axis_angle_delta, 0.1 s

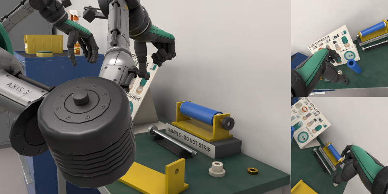R 499 -290 249, 30 4 -95, 94 13 30, 33, tips 16 11 114, 16 76 108, 6 43 75, -10 41 66, -21 39 60. L 530 27 259, 5 -9 -99, -99 9 -6, 55, tips 15 -12 124, 21 -82 126, 4 -82 125, -12 -82 122, -27 -87 109. Base. Camera -81 -758 342, 74 64 -20, 65 -76 0

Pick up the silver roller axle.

right position: 0.0 0.0 0.0; gripper: 2.8; thumb: 0.0 0.5 -0.4; index: 0.0 -0.1 0.0; middle: 0.0 0.0 0.0; ring: 0.0 0.0 0.1; little: 0.0 0.0 0.0
left position: 3.5 -2.4 -2.6; rotation: -0.67 -0.44 -0.60 5.0; gripper: 3.6; thumb: 0.0 -1.0 0.0; index: 0.0 1.2 0.0; middle: 0.0 1.2 0.0; ring: 0.0 1.2 0.0; little: 0.0 1.2 0.0
